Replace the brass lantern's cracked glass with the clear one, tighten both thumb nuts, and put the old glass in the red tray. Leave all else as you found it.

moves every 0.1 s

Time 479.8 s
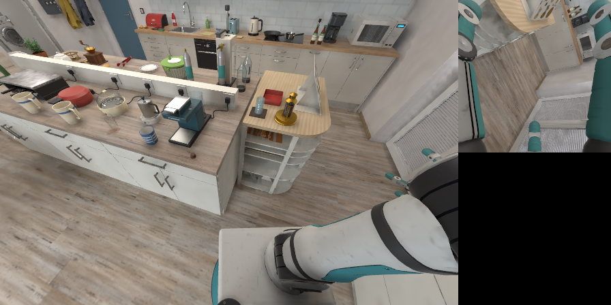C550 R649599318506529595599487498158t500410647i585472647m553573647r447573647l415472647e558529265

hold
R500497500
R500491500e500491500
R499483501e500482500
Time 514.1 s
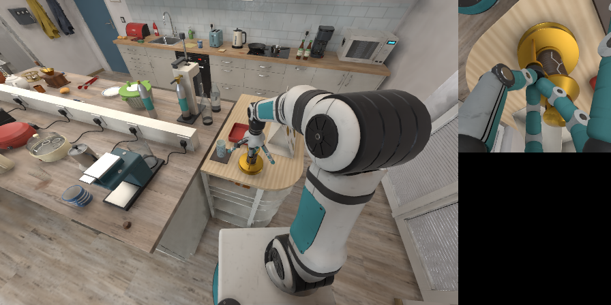C550 R527646381501600503533497594005t500491645i608465634m505509646r492508646l389464631e540531293

R501508499499447498500
R501508499499446498500
R501508499499446498500
R502508499499447498500
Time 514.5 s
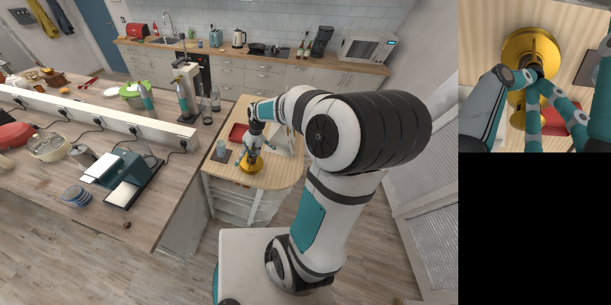C550 R527646381501600503447498585004t500491645i608465634m504509646r491507646l389464631e540531293

R502508499499447498500
R502508499499446498500
R502508499499446498500
R502508499499447498500
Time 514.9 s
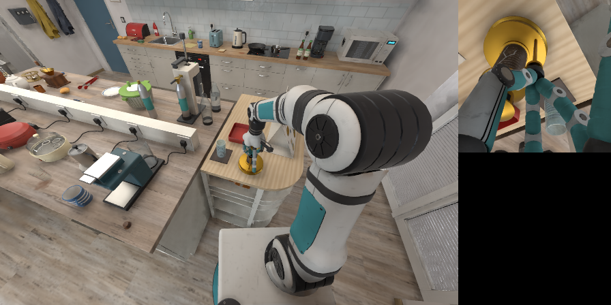C550 R527646381501600503402500521004t500491645i608465634m505508645r492507646l389464631e540531292

R501508499499447499500
R501508499499447499500
R501508499499447498500
R501508499499446498500
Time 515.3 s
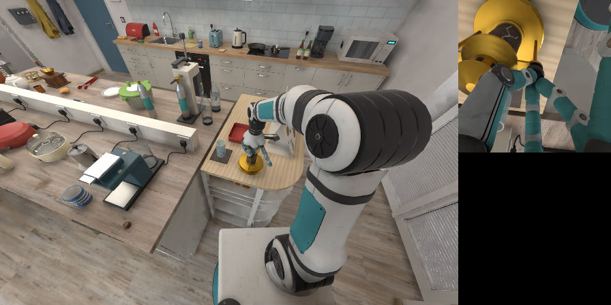C550 R527646381501600503416502446004t500490646i608465634m505508645r492507645l389464631e540531293

R501508500499446499500
R502508500499447499500
R501508499500448499500
R501503499500462499500
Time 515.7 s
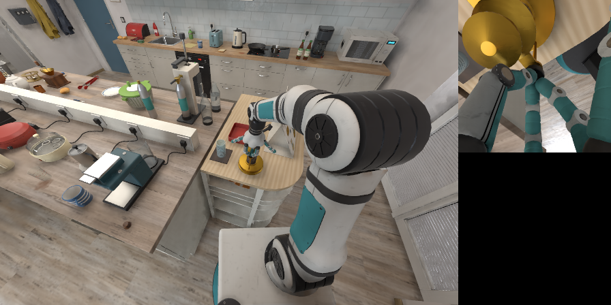C550 R527646381501600503479503402003t500491646i608465634m505508645r492507645l389464631e540531293

R501497500500483500500
R501495500m501501501
R501496499500499500500r502501501l498499498
Rr502500500
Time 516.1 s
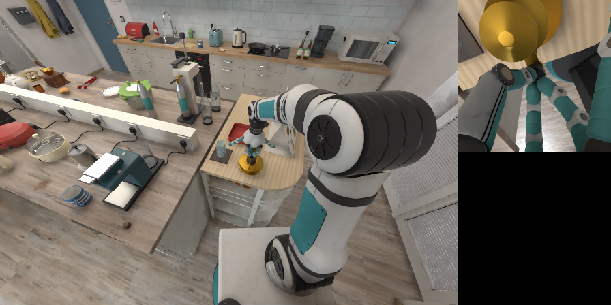C550 R527644380501600503494503400006t500490646i608465634m507509647r492509646l389464631e541531291

Rr501500500
Rr501500500
R502499499500516500500
R502499499500537501500
